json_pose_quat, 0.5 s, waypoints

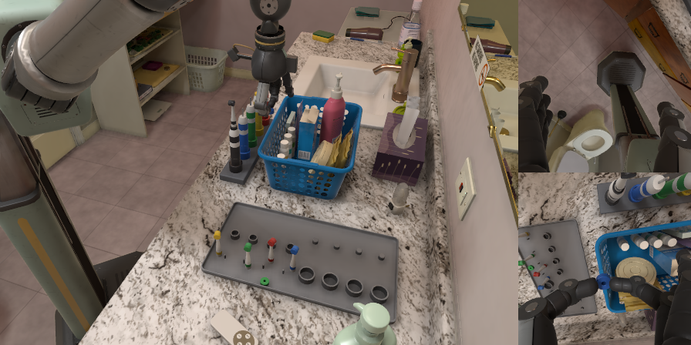R 484 -279 250, 1 1 -100, 72 70 1, 11, tips 0 -16 129, 23 87 141, 0 13 131, -23 89 140. L 301 206 345, 0 0 -100, 0 -100 0, 126, tips 0 76 145, 23 -74 147, 0 -74 147, -23 -74 147. Base. Camera 162 -924 670, 32 70 -64, 91 -42 0
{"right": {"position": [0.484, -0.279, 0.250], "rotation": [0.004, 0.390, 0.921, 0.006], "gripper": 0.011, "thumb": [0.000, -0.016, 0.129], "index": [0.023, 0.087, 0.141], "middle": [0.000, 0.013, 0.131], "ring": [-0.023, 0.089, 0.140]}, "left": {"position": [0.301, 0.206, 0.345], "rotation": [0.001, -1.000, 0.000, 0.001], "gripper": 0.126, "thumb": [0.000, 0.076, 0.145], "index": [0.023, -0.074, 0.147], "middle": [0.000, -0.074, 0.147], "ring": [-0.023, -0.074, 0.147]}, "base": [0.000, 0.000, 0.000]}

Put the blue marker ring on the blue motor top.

{"right": {"position": [0.477, -0.153, 0.278], "rotation": [-0.005, 0.195, 0.981, 0.012], "gripper": 0.000, "thumb": [0.000, -0.014, 0.128], "index": [0.023, 0.087, 0.140], "middle": [0.000, 0.009, 0.129], "ring": [-0.023, 0.093, 0.137]}, "left": {"position": [0.301, 0.207, 0.345], "rotation": [0.000, -1.000, 0.000, 0.001]}}
